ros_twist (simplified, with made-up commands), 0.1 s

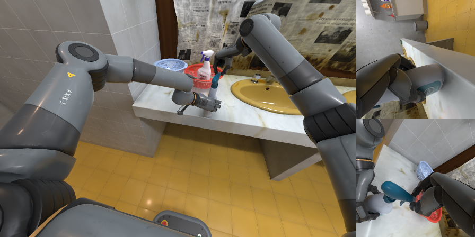R 734 -53 238, 17 -4 -98, 46 89 4, 1, tips 16 34 123, 25 59 125, 6 44 71, -13 40 62. L 681 -39 68, 81 -26 -53, 31 95 0, 47, tips 17 -12 124, 26 -76 125, 6 -76 125, -15 -75 121. Camera 129 19 502, 68 16 -72, 23 -97 0

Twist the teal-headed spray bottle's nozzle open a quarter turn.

right_twist: {linear: {x: -0.002, y: -0.008, z: 0.000}, angular: {x: 0.63, y: -0.14, z: -0.01}}
right_gripper: {position: 0.000}
right_thumb: {thumb_x: 0.000, thumb_y: 0.000, thumb_z: 0.000}
right_index: {index_x: 0.000, index_y: 0.000, index_z: 0.000}
right_middle: {middle_x: 0.000, middle_y: 0.001, middle_z: -0.018}
right_ring: {ring_x: 0.000, ring_y: 0.000, ring_z: -0.018}
left_twist: {linear: {x: 0.000, y: 0.000, z: 0.000}, angular: {x: 0.00, y: 0.00, z: 0.00}}
left_gripper: {position: 0.032}
left_thumb: {thumb_x: 0.000, thumb_y: 0.000, thumb_z: 0.000}
left_index: {index_x: 0.000, index_y: 0.000, index_z: 0.000}
left_middle: {middle_x: 0.000, middle_y: 0.000, middle_z: 0.000}
left_ring: {ring_x: 0.000, ring_y: 0.000, ring_z: 0.000}
